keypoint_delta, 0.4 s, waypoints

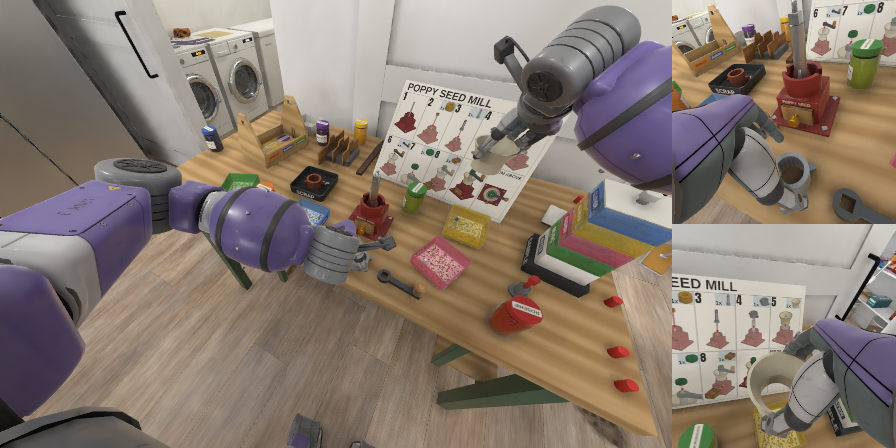R 326 250 419, -14 94 31, 91 0 42, 71, tips 15 6 124, 24 93 125, 6 89 125, -11 43 56. L 54 452 300, 36 93 8, 22 0 -97, 47, tips 15 -4 125, 15 -88 125, 6 -44 74, -10 -40 66. Base. Head 18 49. Camera 502, 0 76 65, 100 0 0

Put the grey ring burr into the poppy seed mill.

R500500500514500506487500493t501529497i499481501m500486498r500500500 L500519500499501508503501492t500495500i500508500m500500500r500500500 B500500500
